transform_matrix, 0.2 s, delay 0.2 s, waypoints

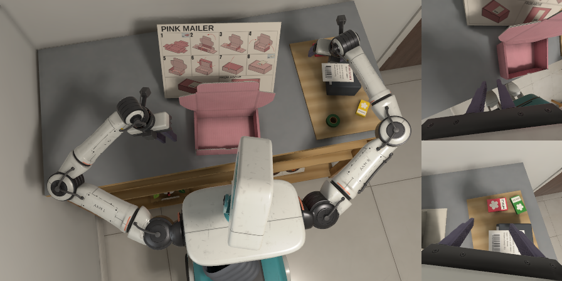R 614 -420 116, 37 -11 -92, -29 -96 -1, 103. L 362 190 141, -2 -31 -95, -9 -95 31, 30. Base. Camera -81 110 1373, 32 -5 -95, -14 -99 0
right matrix: 0.881 -0.293 0.372 0.614 -0.273 -0.956 -0.106 -0.420 0.387 -0.008 -0.922 0.116; gripper: 0.103
left matrix: 0.996 -0.086 -0.024 0.362 -0.090 -0.947 -0.308 0.190 0.004 0.309 -0.951 0.141; gripper: 0.030
base: 0.000 0.000 0.000

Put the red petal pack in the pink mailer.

right matrix: 0.840 -0.261 0.475 0.695 -0.225 -0.965 -0.133 -0.460 0.494 0.005 -0.870 0.112
left matrix: 0.996 -0.086 -0.025 0.362 -0.090 -0.948 -0.305 0.189 0.003 0.306 -0.952 0.142
